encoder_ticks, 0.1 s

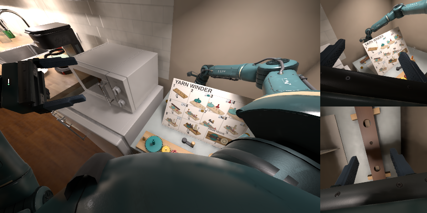R joints 76 64 -104 63 -72 54 -49, 504 -503 899, 19 14 -97, 66 -76 2, 64. L joints 35 10 -1 113 97 -89 126, 413 51 1260, -2 -100 -7, -92 4 -38, 110. Torso joints 496. Base. Head -28 49. Camera 99 -36 1421, 59 -31 -75, -46 -89 0
2916,2781,865,2762,1227,2662,1488,64,2444,2160,2035,3339,3156,1035,3477,110,496,0,0,2048,1735,2601

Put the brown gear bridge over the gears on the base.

2916,2782,866,2764,1225,2661,1494,64,2444,2160,2035,3339,3156,1035,3477,110,496,0,0,2048,1735,2601
